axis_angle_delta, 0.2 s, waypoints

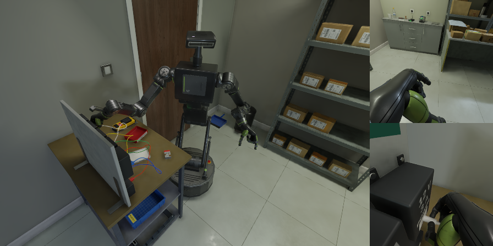R 515 -537 209, 43 -23 -87, -49 -87 -1, 1, tips 16 35 106, 18 56 109, 6 45 63, -11 43 56, -22 42 51. L 351 397 140, 66 -7 -75, -11 -99 0, 54, tips 15 0 125, 15 -94 126, 7 -44 74, -10 -40 66, -21 -39 59. Base. Camera 1223 156 909, -79 -15 -60, -21 98 3

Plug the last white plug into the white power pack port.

right position: 0.4 0.0 -0.1; rotation: -0.25 -0.22 0.94 0.3; gripper: 0.0; thumb: 0.4 1.6 -0.9; index: 0.4 -1.8 -1.3; middle: 0.0 0.0 0.0; ring: 0.0 0.0 -0.1; little: 0.0 0.0 0.0
left position: 0.0 0.0 0.0; rotation: 0.21 0.98 0.00 0.1; gripper: 5.4; thumb: 0.0 0.0 0.0; index: 0.0 0.0 0.0; middle: 0.0 0.0 0.0; ring: 0.0 0.0 0.0; little: 0.0 0.0 -0.1
base: 0.0 0.0 0.0
